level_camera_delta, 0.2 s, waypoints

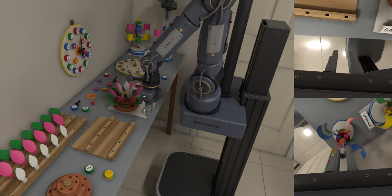R 160 385 1661, -1 100 0, -64 0 76, 13. L 31 558 787, 0 100 0, 34 0 94, 23. Base. Camera 680, 2 53 85, 100 -4 0

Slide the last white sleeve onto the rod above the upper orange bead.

R500507500500500500487 B500500500
